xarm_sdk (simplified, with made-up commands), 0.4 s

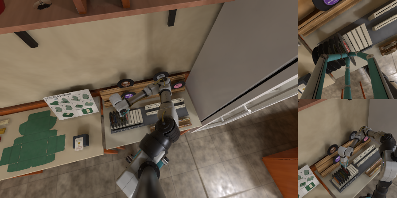R 423 -175 215, -1 -2 -100, -100 7 1, 0, tips 0 -3 199, 6 5 199, -4 3 199. Base. Head -49 64. Camera 15 -55 1270, 29 -32 -90, -75 -66 0
arm.set_servo_cartesian([422.8, -175.2, 214.6, 179.4, -1.1, -94.2])
arm.set_gripper_position(0)
arm.move_thumb(0.0, -2.9, 198.8)
arm.move_index(6.3, 4.7, 199.1)
arm.move_middle(-4.1, 3.3, 198.9)
base.move(0.0, 0.0, 0.0)
head.move(-48.7, 64.2)

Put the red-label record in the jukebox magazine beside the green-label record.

arm.set_servo_cartesian([422.6, -175.4, 175.2, 179.4, -1.1, -94.1])
arm.set_gripper_position(123)
arm.move_thumb(0.0, 16.7, 190.4)
arm.move_index(-16.4, -9.7, 187.8)
arm.move_middle(18.2, -10.8, 187.4)
base.move(0.1, 0.1, 0.0)
head.move(-48.6, 64.2)
